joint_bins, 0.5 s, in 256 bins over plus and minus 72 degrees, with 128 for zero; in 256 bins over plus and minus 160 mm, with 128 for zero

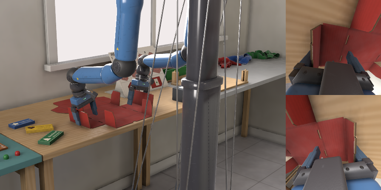R joints 0 -1 82 16 -81 -3, 416 -157 27, 0 27 -96, 1 -96 -27, 94. L joints 4 -1 82 15 -82 -6, 415 178 28, 0 -26 -96, 1 -96 26, 94. Torso joints 832. Base. Camera -1091 1334 675, 67 -69 -27, -71 -70 1

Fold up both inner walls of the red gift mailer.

126 126 138 128 121 132 255 126 126 138 128 121 132 255 128 128 128 128
